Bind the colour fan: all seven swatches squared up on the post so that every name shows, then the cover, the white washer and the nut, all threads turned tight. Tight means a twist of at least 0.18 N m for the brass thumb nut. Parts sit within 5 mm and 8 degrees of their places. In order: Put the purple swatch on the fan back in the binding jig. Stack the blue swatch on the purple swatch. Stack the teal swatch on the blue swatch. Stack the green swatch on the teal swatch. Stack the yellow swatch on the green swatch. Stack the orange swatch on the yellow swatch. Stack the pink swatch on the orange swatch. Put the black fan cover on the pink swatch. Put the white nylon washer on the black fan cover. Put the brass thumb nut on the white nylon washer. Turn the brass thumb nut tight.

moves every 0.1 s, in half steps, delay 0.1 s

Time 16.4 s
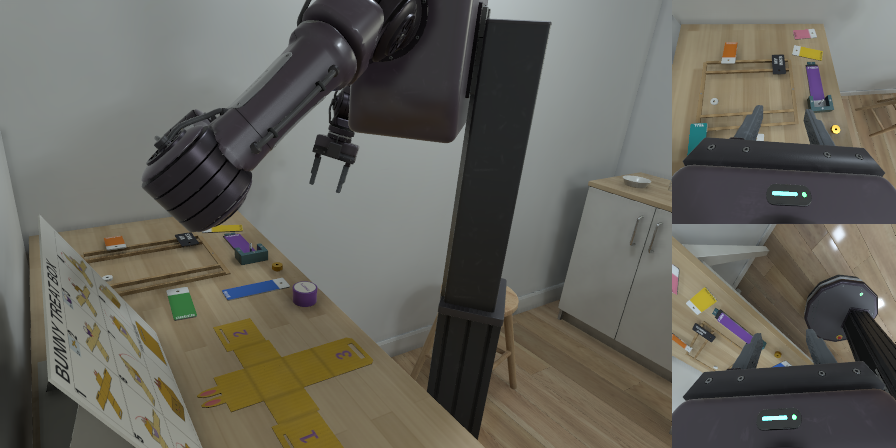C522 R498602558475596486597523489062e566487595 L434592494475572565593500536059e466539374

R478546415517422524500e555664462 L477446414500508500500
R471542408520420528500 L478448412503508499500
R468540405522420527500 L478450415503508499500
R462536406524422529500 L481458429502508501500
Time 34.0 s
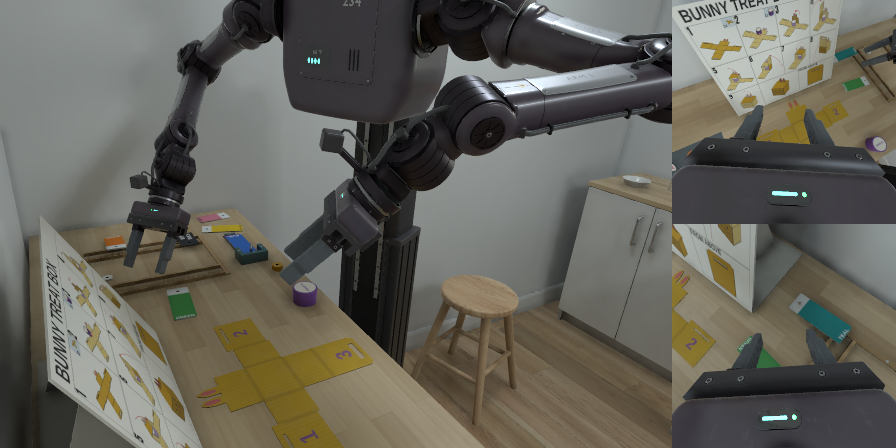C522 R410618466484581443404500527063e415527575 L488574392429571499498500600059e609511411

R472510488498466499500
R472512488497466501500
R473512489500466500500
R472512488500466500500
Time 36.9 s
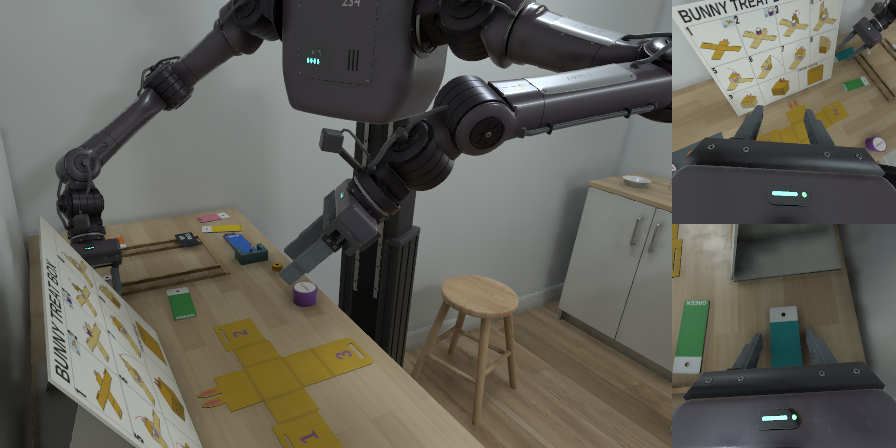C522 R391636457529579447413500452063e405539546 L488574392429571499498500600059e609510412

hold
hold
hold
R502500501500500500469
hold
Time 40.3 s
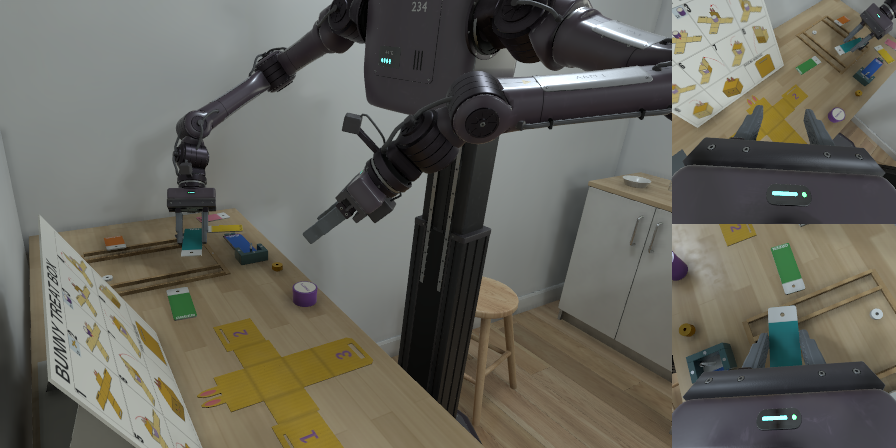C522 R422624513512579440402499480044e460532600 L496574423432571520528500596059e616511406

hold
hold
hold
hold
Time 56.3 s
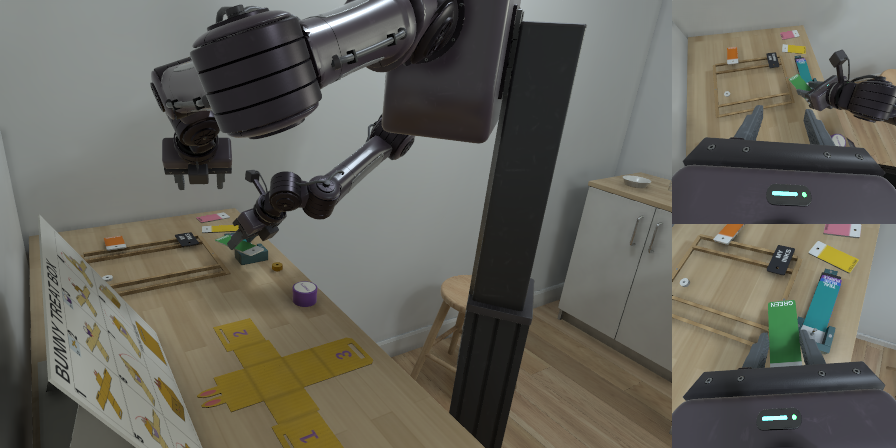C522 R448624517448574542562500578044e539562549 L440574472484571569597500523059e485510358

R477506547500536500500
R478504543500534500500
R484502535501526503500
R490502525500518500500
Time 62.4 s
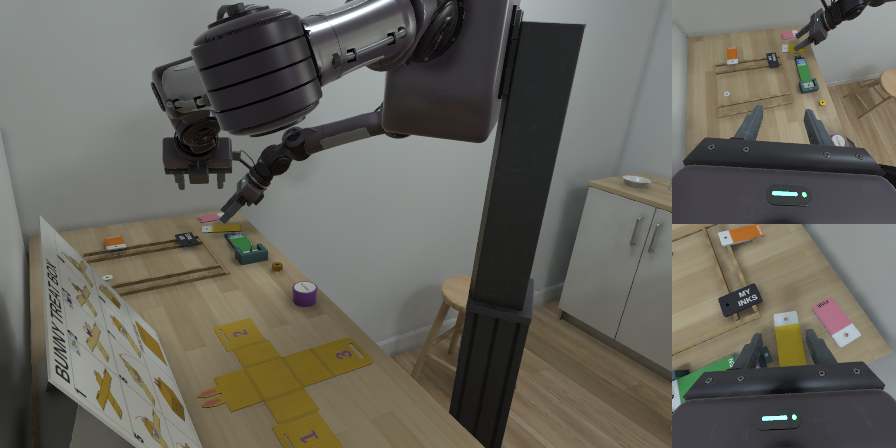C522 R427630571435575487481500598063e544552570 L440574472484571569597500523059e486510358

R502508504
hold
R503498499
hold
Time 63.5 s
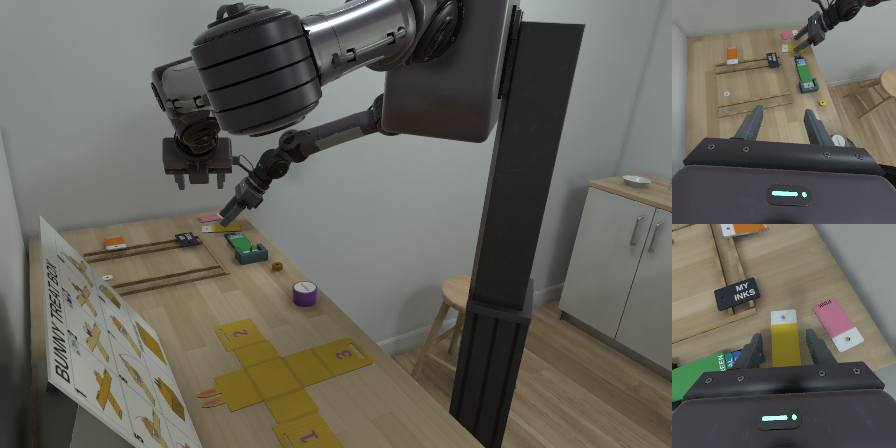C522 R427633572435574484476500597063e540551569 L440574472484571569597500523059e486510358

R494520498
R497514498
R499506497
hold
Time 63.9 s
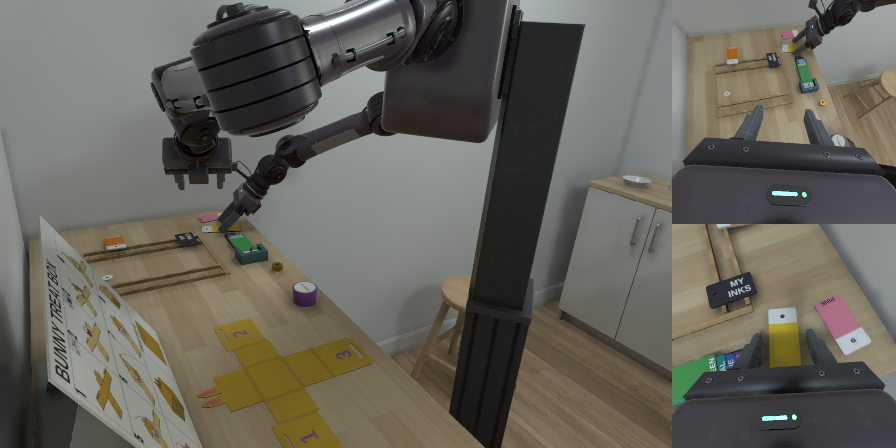C522 R425637572435574484476499597063e536551567 L440574472484571569597500523059e486510358

hold
hold
hold
R503498499500500500469
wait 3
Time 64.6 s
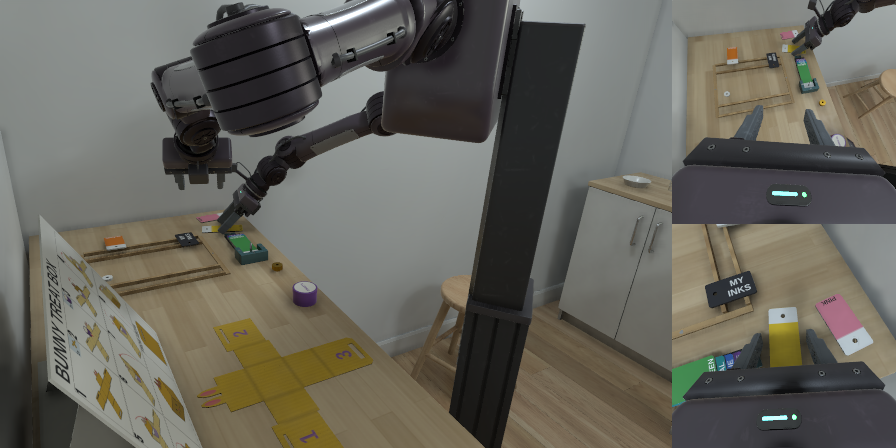C522 R425638572435575484476499597063e536551567 L440574472484571569597500523059e486510358

hold
hold
hold
hold
R504486498
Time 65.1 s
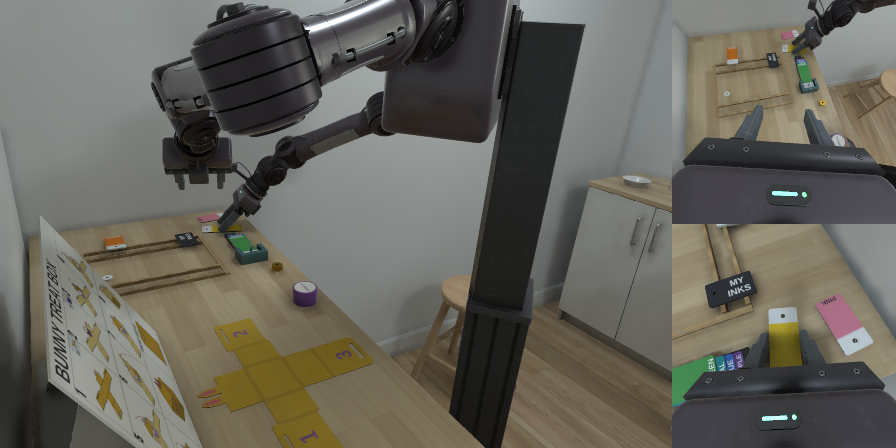C522 R425638572435575484476499597044e536551567 L440574472484571569597500523059e486510358

R505466493500498500500
R510448478500494500500e526502515
R519438455500486500500e533502515
R526440433500478500500e530500516
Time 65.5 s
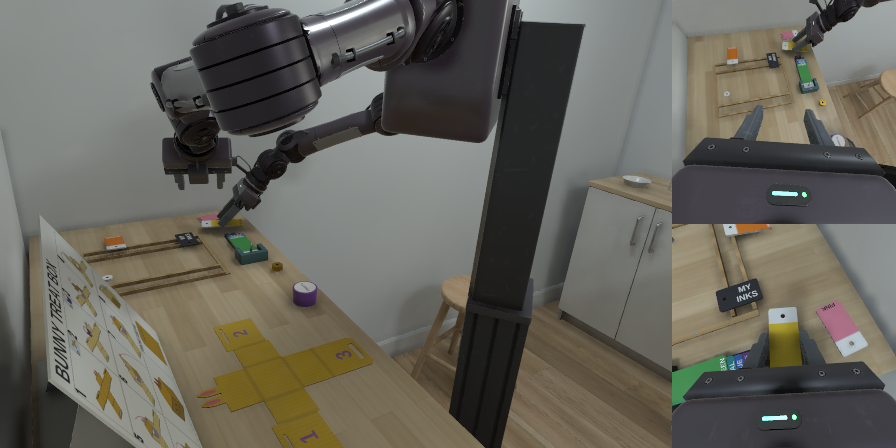C522 R426631570436575483474499597044e540552569 L440574472484571569597500523059e486510358

R529450418500474500500
R533460409498472499500
R535466406497470501500
R534468407499470502500
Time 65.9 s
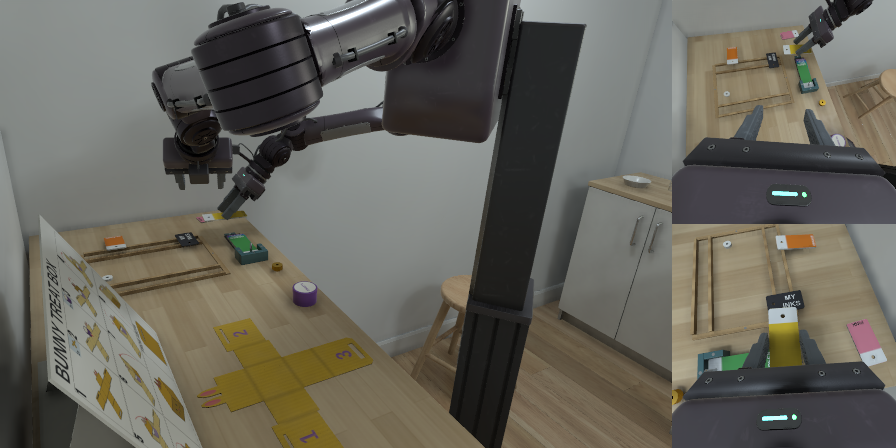C522 R432620552440575472457499590044e547552572 L440574472484571569597500523059e486510358

R537470407500470500500
R537470407498470499500
R536468408498470499500e491506492
R535468406500470500500
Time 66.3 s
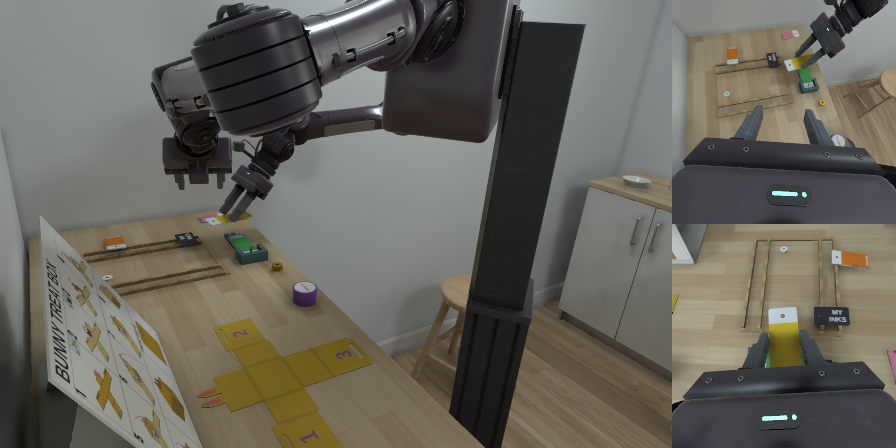C522 R439614532448575459438500578044e549552573 L440574472484571569597500523059e486510358

R537470407500470500500
R537468407500470500500
R538468409498470499500
R536468411498472499500
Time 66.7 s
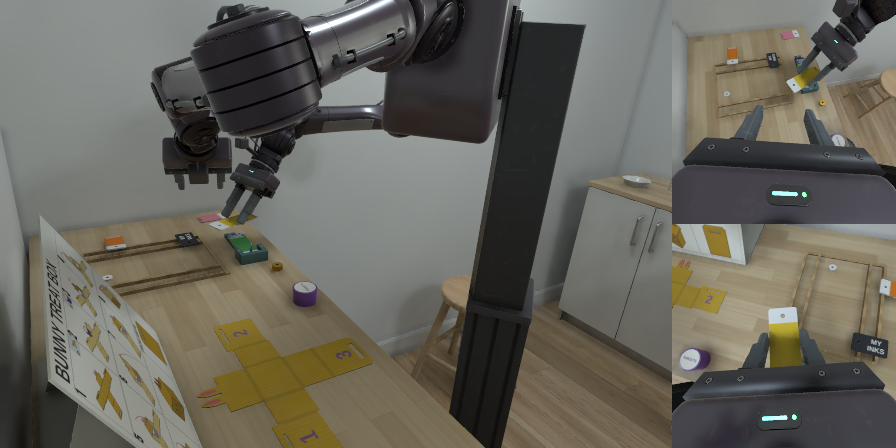C522 R447607511459575448421499562044e546553571 L440574472484571569597500523059e486510358

R536470416500472500500
R530474428500476500500
R524480446500482500500
R517486468499490502500
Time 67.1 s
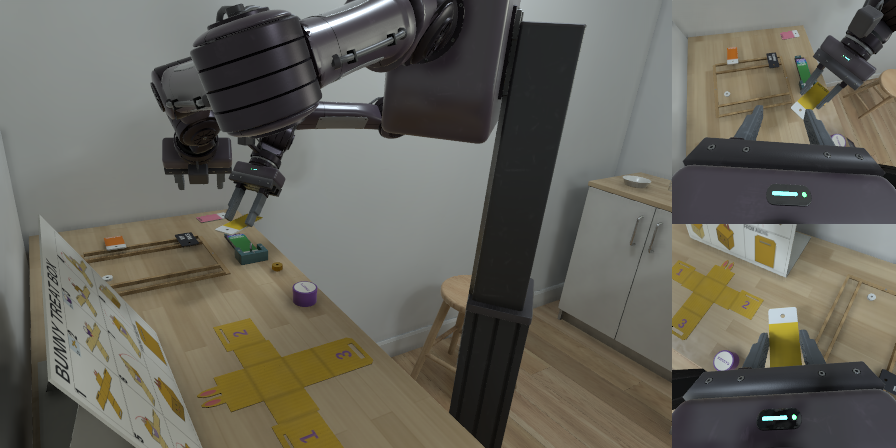C522 R454601492470575441411500545044e540553568 L440574472484571569597500523059e486510358

R508494488497496501500
R503498499498498499500
hold
hold
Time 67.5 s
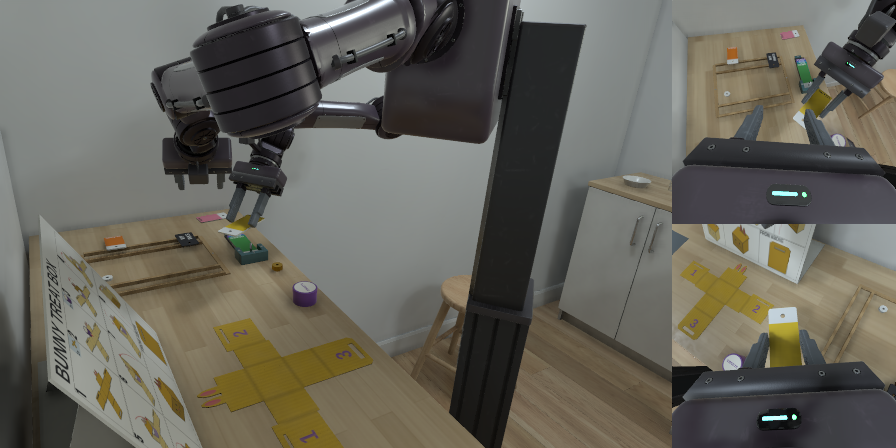C522 R455599488473574439408500540044e539553566 L440574472484571569597500523059e485510358

B502498500
B508492500
B517483501
B526474501
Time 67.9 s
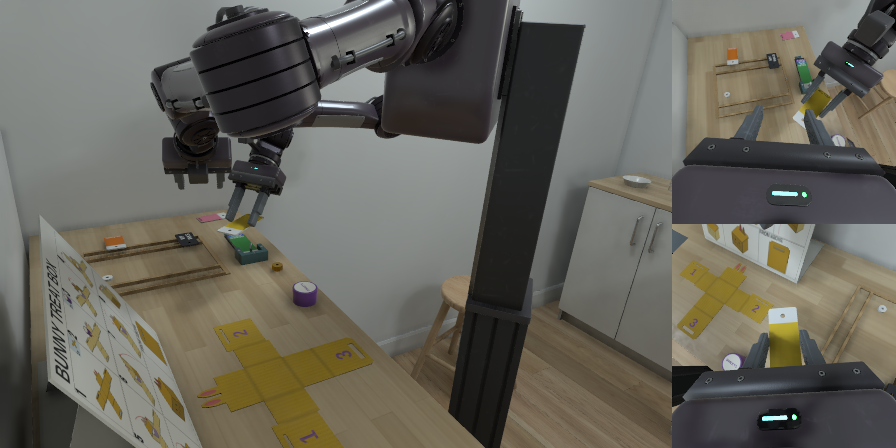C522 R455599489474575439408500540044e538553568 L440574473484570569597500523059e485510360

B534466501
B539461501
B542457502
R505498496 B544456502
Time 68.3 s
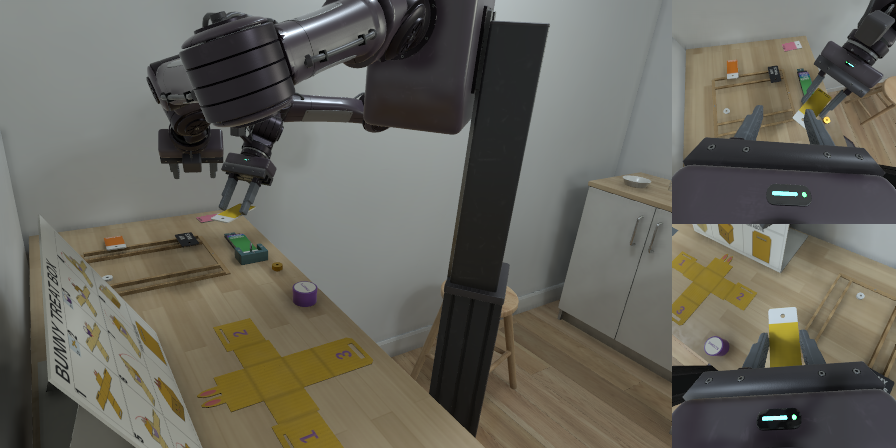C522 R446599508474574439408500540044e530553587 L432574492484571569597500523059e477511379

B543457502
B541459501
B537462501
B531468501
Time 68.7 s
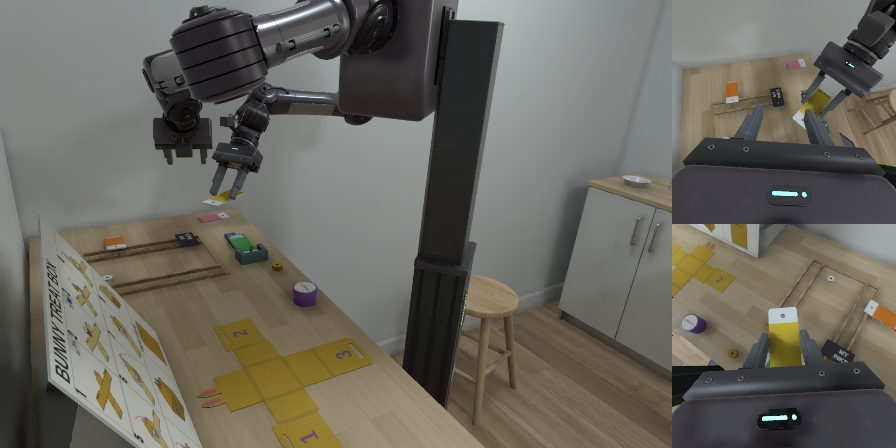C522 R436599532474574438408500539044e518553611 L421574516483571569597500524059e467510402

B524476501
B516484501
B507493500
hold
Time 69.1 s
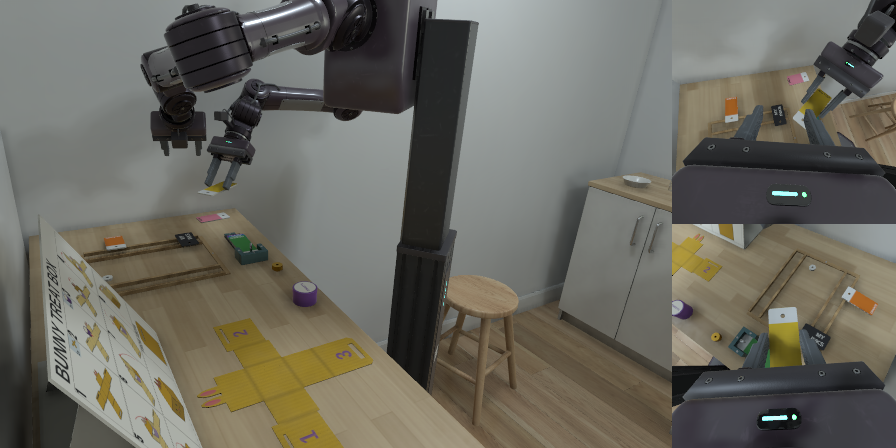C522 R429600547474574438408501539044e512553626 L414574531483571568597500524059e461510417

hold
hold
hold
hold
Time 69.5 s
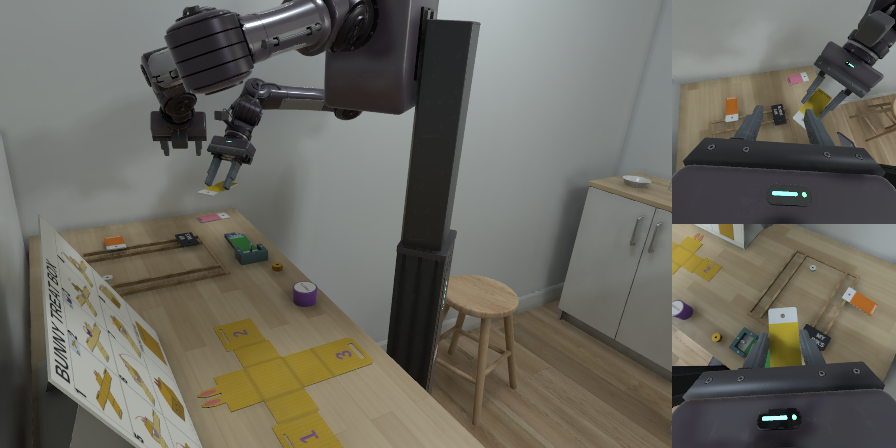C522 R430599546474575439408500539044e512553626 L415574529483570569597500524059e461510417

hold
hold
hold
hold
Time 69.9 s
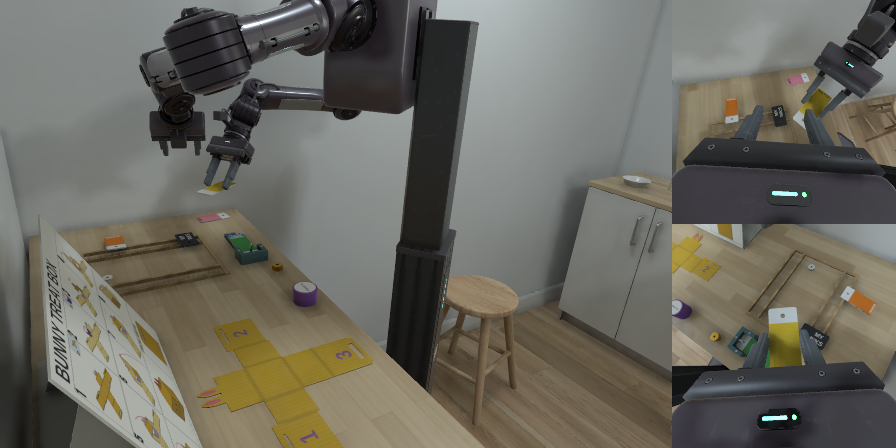C522 R429599547474574438408500539044e512553626 L414574531483571569597500524059e461510417

R509506497500492500500
R513516495500484500500
R520524492500476500500
R527528489500468500500
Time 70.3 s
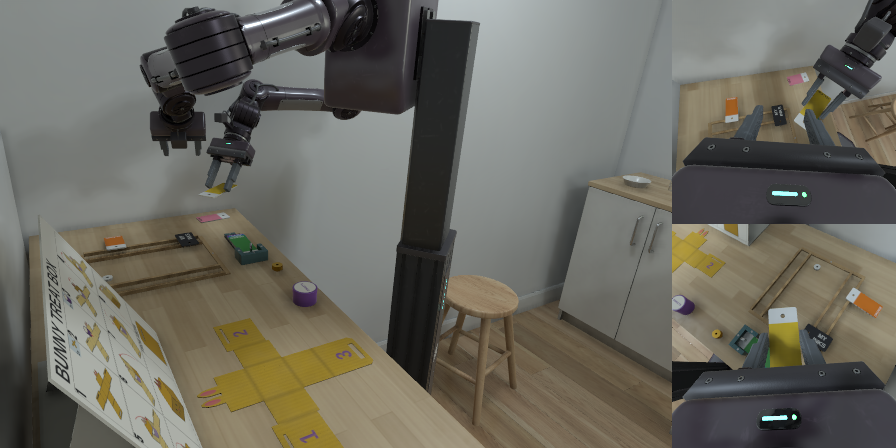C522 R431601546478575437406500533044e511553626 L415574530483571569597500524059e461510417

R528530488499466502500
R529532486500466500500
R531532487500464500500
R529532486500464500500e455478488
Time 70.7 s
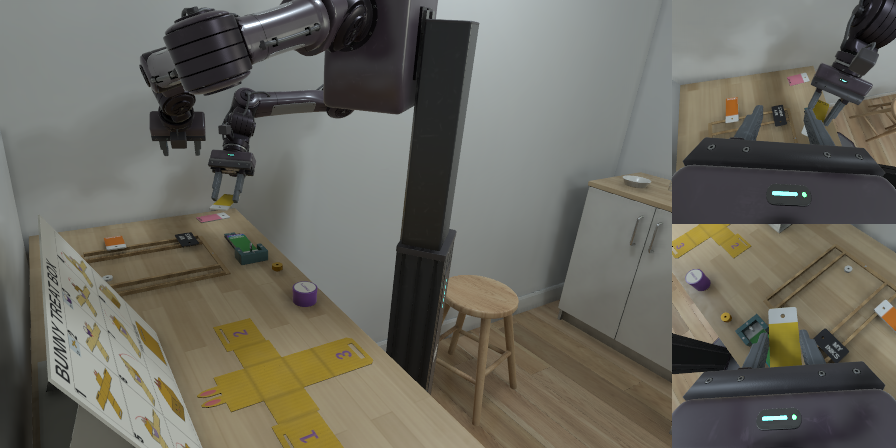C522 R436608543494574433400500509044e505551623 L414574530483571569597500524059e461510417

R528532488500466500500e451470491
R527532489500466500500e450468485
R530532489500464500500e440452485
R530532489500466500500e430436486
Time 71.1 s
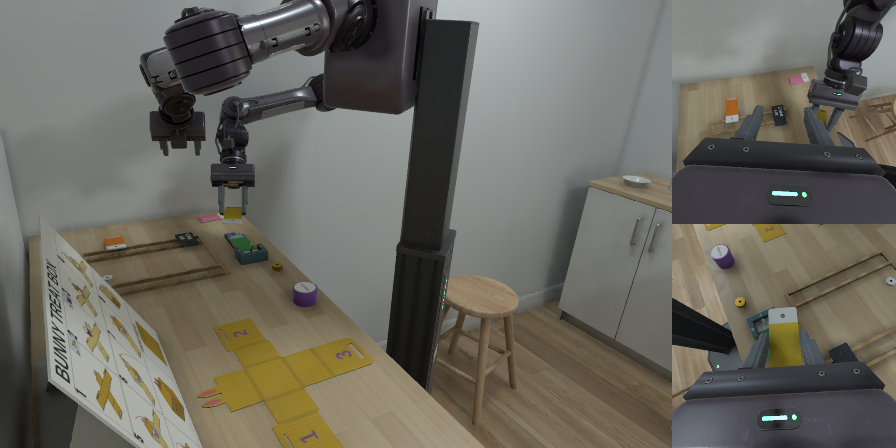C522 R442616540512574434402500482044e495546621 L414574530483571569597500524059e461510417

R527530492500468500500e431432477
R528530495502468501500e439442466
R522524496502474501500e455460462
R517516500500482500500e471476468
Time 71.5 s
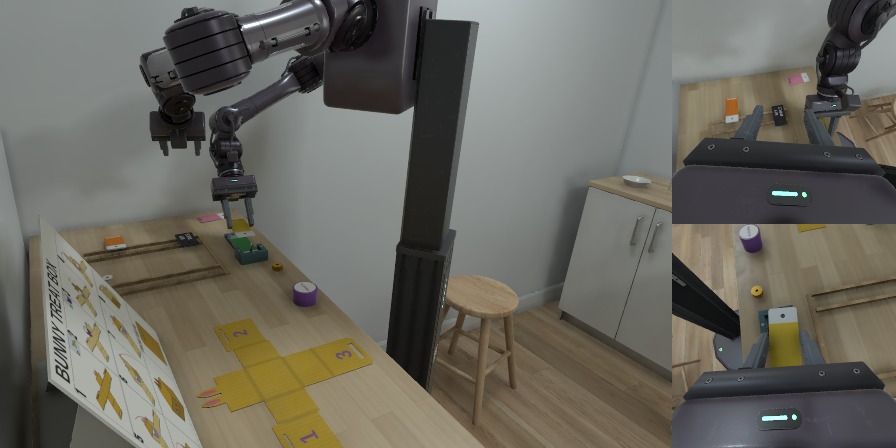C522 R447623537529574439410500457044e481533616 L414574530483571569597500524059e461510417

R512506501e485486483
hold
hold
hold
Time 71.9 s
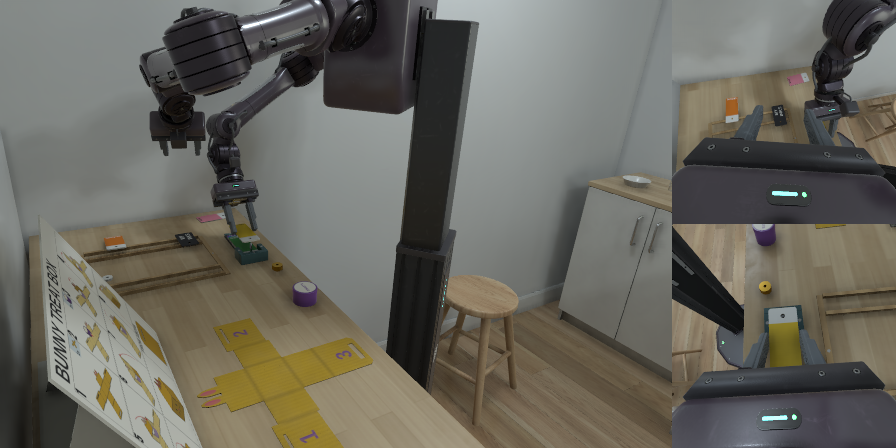C522 R449625537533574442413500450044e478529613 L414574530483571569597500524059e461510417

hold
hold
hold
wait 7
R504504498
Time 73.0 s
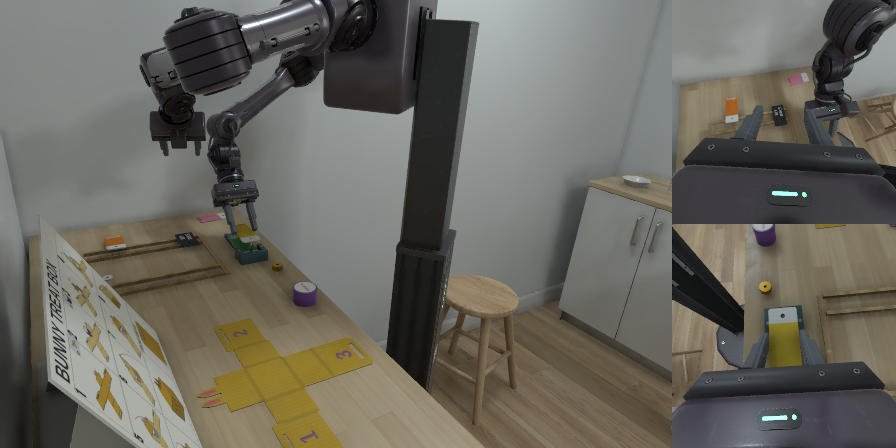C522 R449625537533574442413500450044e478529613 L414574530483571569597500524059e461510417

R506508495501500503500
R506508495e496496495
R504504501e492490494
R502504501e494494491
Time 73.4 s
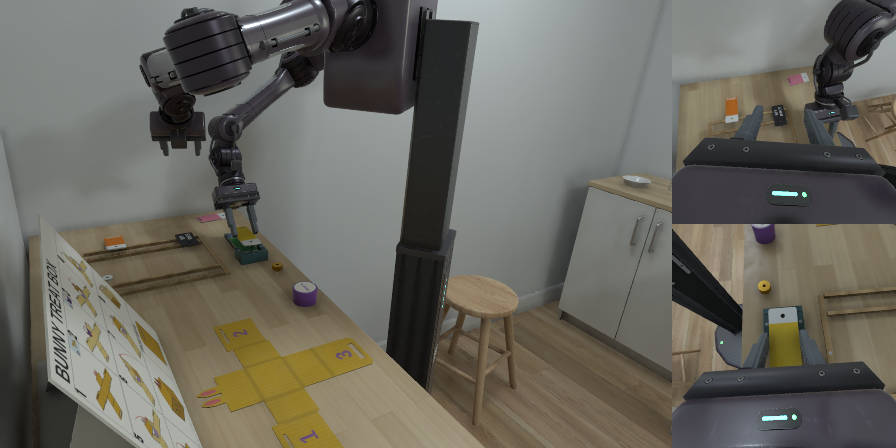C522 R450627536533575442413499450044e477529612 L414574530483571569597500524059e461510417

R502508501e495498489
R503512502e496500488
R503516502e495502487
R504522501e494502481
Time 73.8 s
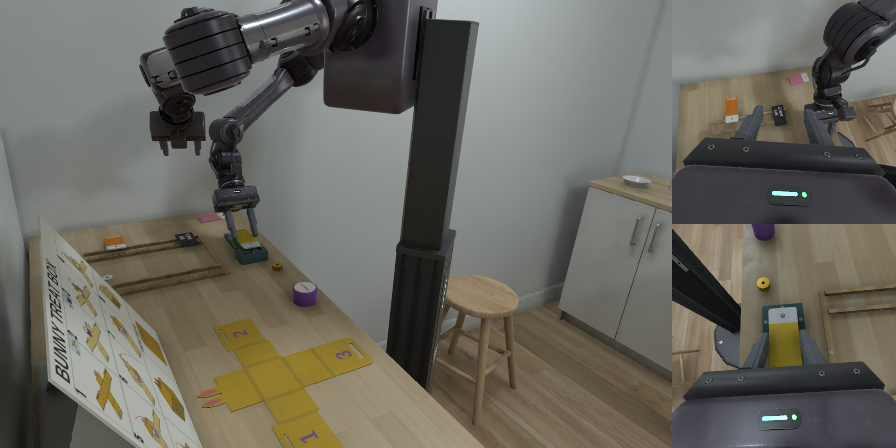C522 R450629536533575442413499450044e476528611 L414574530483571569597500524059e461510417

R502524501e495502479
R502516501e497504483
R502508501e500504490
hold
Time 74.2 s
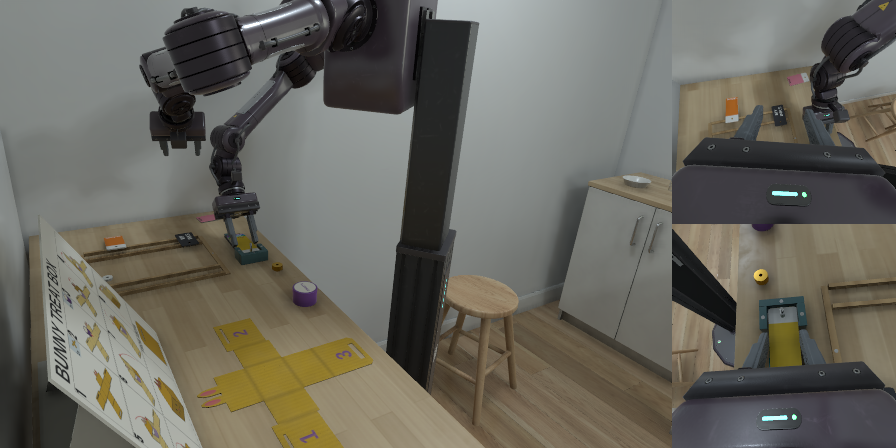C522 R449634536533575442413499450044e476529608 L414574530483571569597500524059e461510417

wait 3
R503500502
hold
hold
R506500502500500500515
hold
hold
